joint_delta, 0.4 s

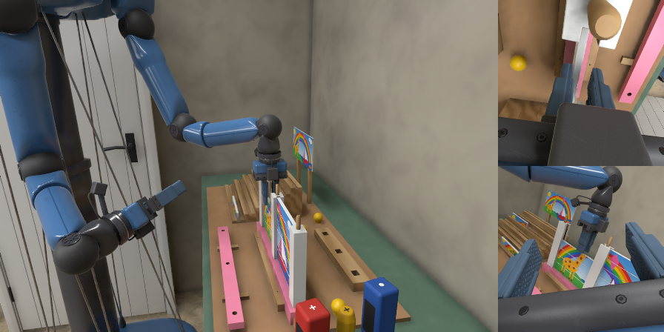R joints 33 -10 89 99 -106 52, 384 -159 309, 32 93 19, 79 -37 49, 94. L joints -12 21 80 0 -100 -52, 554 120 196, 1 0 -100, -90 -44 -1, 20. Torso joints 842. Base. Camera 785 -752 581, -31 91 -29, 95 31 -3

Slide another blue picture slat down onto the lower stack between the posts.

R499501499500501500500 L527382663500453473500 B500500500
